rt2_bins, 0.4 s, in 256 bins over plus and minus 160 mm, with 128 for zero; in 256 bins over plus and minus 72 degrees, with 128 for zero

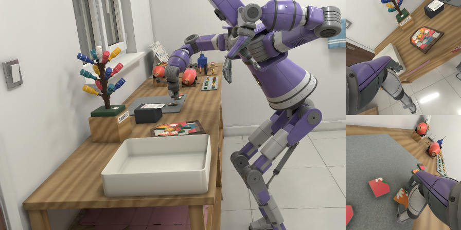R 427 -340 10, 1 10 -100, -14 -99 -10, 29, tips 16 16 107, 16 78 108, 6 43 69, -11 42 60. L 231 412 285, -27 18 -94, -94 16 30, 96, tips 15 12 123, 21 -106 124, 4 -106 125, -12 -107 122. Base. Camera 669 1820 560, -10 -96 -27, -99 14 -11

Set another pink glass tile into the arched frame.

0 129 128 136 128 128 128 176 128 128 128 128 128 128 128 128 130 128 127 131 128 128 128 128 128 128 0 128 128 128 128 128 128 128 128 128 128 128 128 128 128 128
